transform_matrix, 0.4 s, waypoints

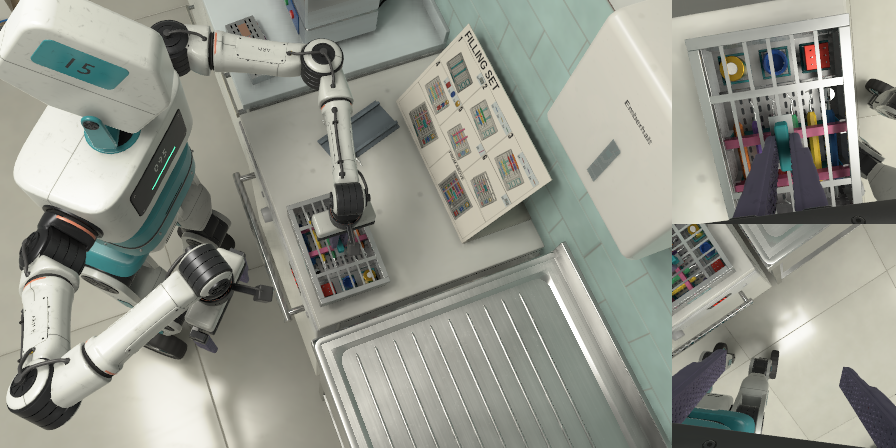R 376 -213 345, 0 0 -100, 0 -100 0, 128. L 491 83 73, -4 0 -100, -75 -66 3, 14. Base. Camera 632 -430 1576, -10 34 -93, 93 36 3
right matrix: 1.000 0.000 0.000 0.376 0.000 -1.000 0.000 -0.213 0.000 0.000 -1.000 0.345; gripper: 0.128
left matrix: 0.654 -0.755 -0.045 0.491 -0.756 -0.655 0.002 0.083 -0.031 0.032 -0.999 0.073; gripper: 0.014
base: 0.000 0.000 0.000

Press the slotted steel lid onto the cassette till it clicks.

left matrix: 0.654 -0.756 -0.043 0.486 -0.756 -0.654 0.002 0.082 -0.030 0.031 -0.999 0.063; gripper: 0.000
base: 0.000 0.000 -0.001
